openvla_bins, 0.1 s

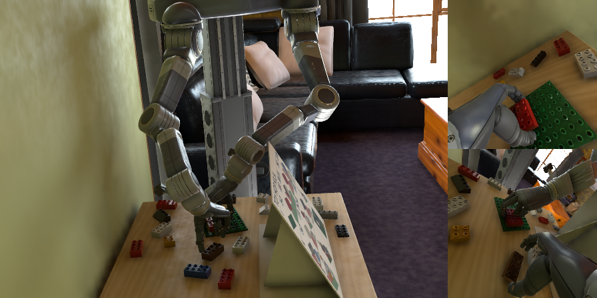R -35 247 1549, 8 94 32, 54 -31 78, 76, tips 15 1 124, 24 92 125, 7 92 126, -10 40 66, -22 39 60. L -23 210 1722, 7 94 33, 97 -15 21, 66, tips 15 -5 124, 24 -86 125, 6 -85 124, -10 -42 56, -22 -42 51. Base. Camera 777, -8 -94 -32

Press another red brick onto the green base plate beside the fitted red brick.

128 128 128 128 128 128 203 128 128 128 128 128 128 128 128 128 128 128 128 128 128 128 128 126 127 128 128 128 210 128 128 128 128 128 128 128 128 128 128 128 130 128 128 129 128 128 128
